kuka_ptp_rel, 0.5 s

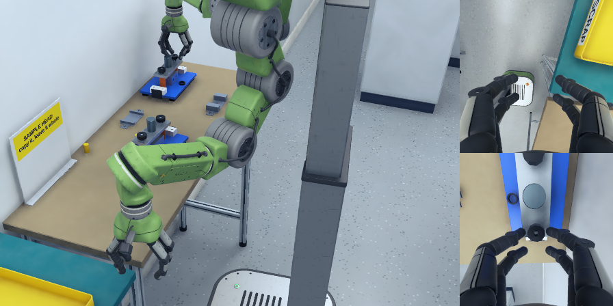R joints 39 11 73 9 37 -113 5, 479 -515 983, 0 0 -100, 99 -11 0, 32, tips 18 -24 146, 18 24 147, -18 24 147, -18 -23 147. L joints 65 -29 64 80 116 153 -126, 224 504 986, 0 0 -100, 100 6 0, 60, tips 18 38 147, 18 -38 147, -18 -38 147, -18 38 147. Torso joints 821. Base. Camera -123 1251 1836, 18 -80 -57, -97 -23 2

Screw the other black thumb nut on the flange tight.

R: PTP_REL {A1 -1.40, A2 2.13, A3 -6.93, A4 7.24, A5 2.37, A6 -3.56, A7 -51.55}
R: GRIP(11.1)
R: SET_thumb({thumb_x -0.1, thumb_y 6.3, thumb_z -0.5})
R: SET_index({index_x 0.0, index_y -5.6, index_z 0.8})
R: SET_middle({middle_x 0.0, middle_y -5.0, middle_z 0.4})
R: SET_ring({ring_x 0.0, ring_y 5.3, ring_z -0.1})
L: PTP_REL {A1 0.01, A2 -0.05, A3 0.03, A4 0.04, A5 -0.01, A6 0.01, A7 -0.01}
L: GRIP(60.3)
